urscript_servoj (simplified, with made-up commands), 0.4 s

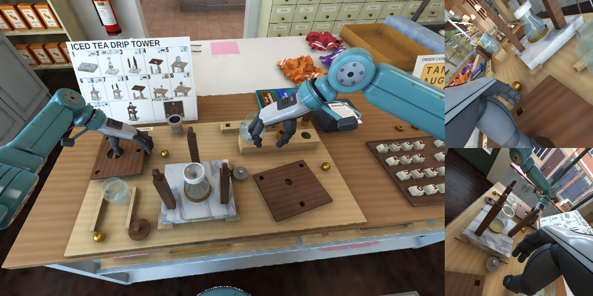R joints 73 52 -62 109 92 -67 -25, 471 -157 942, 0 0 -100, 25 97 0, 35, tips 15 22 124, 24 72 126, 7 72 126. L joints 67 23 -38 34 82 -84 -91, 597 249 797, 1 -2 -100, -5 100 -2, 85, tips 15 3 125, 24 -97 126, 7 -97 126. Torso joints 270. Base. Camera 159 -7 1318, 63 -6 -78, -10 -100 0
right: servoj([1.2717, 0.9026, -1.0832, 1.9025, 1.6034, -1.1748, -0.4348])
right: rq_move(163)
right: set_thumb([0.015, 0.022, 0.124])
right: set_index([0.024, 0.072, 0.126])
right: set_middle([0.007, 0.072, 0.126])
left: servoj([1.1733, 0.3929, -0.6630, 0.5985, 1.4280, -1.4606, -1.5940])
left: rq_move(29)
left: set_thumb([0.015, 0.003, 0.125])
left: set_index([0.024, -0.097, 0.126])
left: set_middle([0.007, -0.097, 0.126])
set_torso([0.270])
set_base([0.000, 0.000, 0.0000])

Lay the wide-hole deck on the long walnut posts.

right: rq_move(162)
left: servoj([1.1737, 0.3868, -0.6629, 0.5817, 1.4263, -1.4548, -1.6070])
